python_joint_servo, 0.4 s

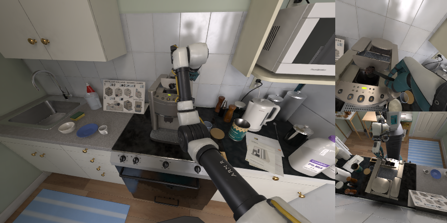R joints 68 -4 77 -14 -101 37, 661 -215 1324, 25 24 -94, 81 -58 7, 3, tips 19 33 125, 16 57 125, 6 45 63, -10 43 56, -22 42 51. Torso joints 457. Base. Camera 80 -19 1574, 79 -14 -60, -18 -98 0
arm.servo_j([1.195, -0.077, 1.349, -0.238, -1.769, 0.648])
arm.gripper.move(0.003)
arm.move_thumb(0.019, 0.033, 0.125)
arm.move_index(0.016, 0.057, 0.125)
arm.move_middle(0.006, 0.045, 0.063)
arm.move_ring(-0.010, 0.043, 0.056)
arm.move_little(-0.022, 0.042, 0.051)
torso.move(0.457)
base.move(0.000, 0.000, 0.000)

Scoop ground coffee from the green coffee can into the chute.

arm.servo_j([1.095, -0.115, 1.481, -0.312, -1.602, 0.430])
arm.gripper.move(0.000)
arm.move_thumb(0.019, 0.044, 0.122)
arm.move_index(0.018, 0.047, 0.121)
arm.move_little(-0.021, 0.042, 0.051)
